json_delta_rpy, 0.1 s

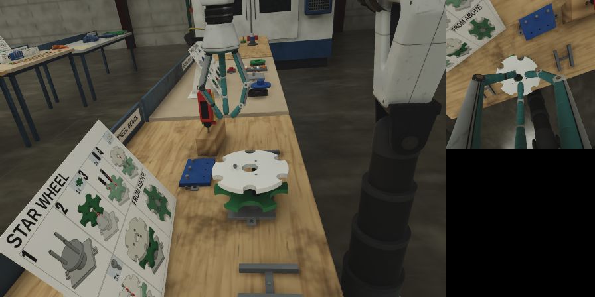R 394 0 257, 1 0 -100, -75 -66 -1, 22, tips 0 -18 200, 15 8 200, -15 9 199. Base. Camera 265 684 515, 19 -87 -45, -98 -17 -9

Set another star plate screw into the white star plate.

{"arm": {"position": {"x": 5.5, "y": -21.6, "z": 2.0}, "rotation": {"roll": 0.1, "pitch": 0.0, "yaw": -2.0}}}
